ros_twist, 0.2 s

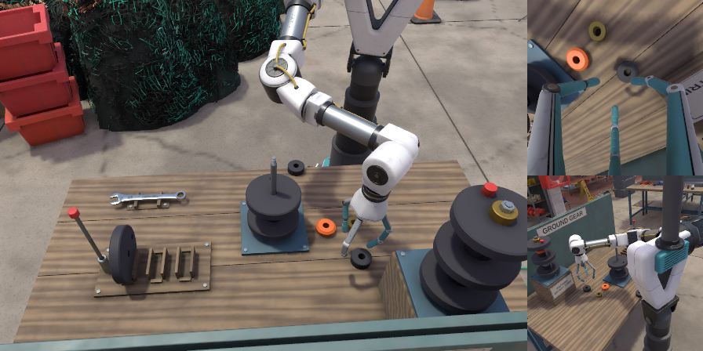R 620 55 95, -1 -8 -100, 78 63 -6, 68, tips 0 -41 200, 35 21 200, -35 20 200. Base. Camera 1242 7 971, -65 -20 -73, -28 96 -1

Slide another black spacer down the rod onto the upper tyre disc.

twist: {linear: {x: -0.033, y: 0.092, z: -0.076}, angular: {x: -0.17, y: -0.09, z: 0.47}}
gripper: {position: 0.069}
thumb: {thumb_x: 0.000, thumb_y: 0.000, thumb_z: 0.000}
index: {index_x: 0.000, index_y: 0.000, index_z: 0.000}
middle: {middle_x: 0.000, middle_y: 0.000, middle_z: 0.000}
cmd_vel: {linear: {x: 0.000, y: 0.000}, angular: {z: 0.00}}
